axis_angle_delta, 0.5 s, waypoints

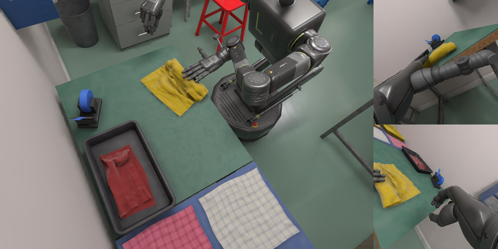R 606 -216 924, 29 19 -94, 78 52 34, 20, tips 15 30 125, 24 64 125, 7 64 125, -10 40 66, -22 40 59. L 487 -9 766, 50 4 -87, -86 -7 -50, 96, tips 122 -2 33, 27 -147 93, 5 -156 99, -18 -149 92, -40 -123 85. Base. Camera 921 548 1644, -27 -37 -89, -87 49 7

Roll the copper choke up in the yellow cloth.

right position: 0.0 0.0 0.0; gripper: 2.0; thumb: 0.0 0.0 0.0; index: 0.0 0.0 0.0; middle: 0.0 0.0 0.0; ring: 0.0 0.0 0.0; little: 0.0 0.0 0.0
left position: 4.5 0.5 -0.9; rotation: 0.05 1.00 0.08 1.8; thumb: 0.0 0.1 -0.1; index: 0.0 -0.1 -0.2; middle: 0.0 0.3 0.4; ring: 0.0 0.2 0.2; little: -0.1 -0.2 -0.3
base: 0.0 -0.1 0.0
